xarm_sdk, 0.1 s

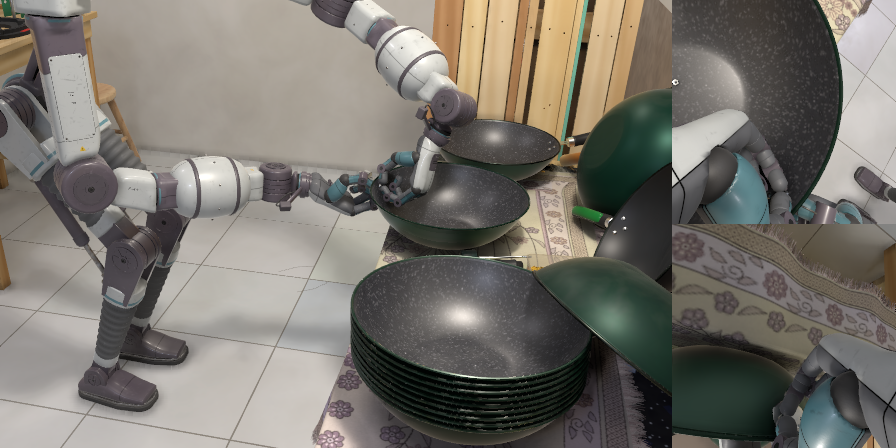R 669 81 638, 87 0 50, 46 40 -79, 0, tips 25 46 133, 28 68 136, 9 55 81. L 676 78 636, -86 13 -49, -40 42 82, 0, tips 24 -46 133, 27 -69 136, 8 -56 100. Base. Camera 923 -1478 1347, -20 87 -46, 97 23 2
right.set_servo_cartesian([669.3, 80.9, 637.7, -57.8, 20.4, -77.8])
right.set_gripper_position(0)
right.move_thumb(24.7, 46.4, 133.3)
right.move_index(27.6, 68.2, 135.5)
right.move_middle(8.9, 54.7, 81.3)
left.set_servo_cartesian([676.2, 78.2, 635.6, 120.7, -18.0, -109.1])
left.set_gripper_position(0)
left.move_thumb(24.2, -46.1, 132.8)
left.move_index(27.2, -69.1, 135.5)
left.move_middle(7.8, -56.0, 99.7)
base.move(0.0, 0.0, 0.0)

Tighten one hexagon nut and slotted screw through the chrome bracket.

right.set_servo_cartesian([669.8, 80.9, 638.2, -57.8, 20.3, -77.8])
right.move_thumb(24.8, 48.8, 132.4)
right.move_index(28.3, 64.8, 133.4)
right.move_middle(8.8, 54.7, 82.0)
left.set_servo_cartesian([675.6, 78.5, 635.3, 120.7, -18.0, -109.1])
left.move_thumb(23.2, -47.7, 132.4)
left.move_index(28.2, -66.1, 134.5)
left.move_middle(7.7, -56.1, 99.9)
base.move(-0.1, 0.0, 0.0)
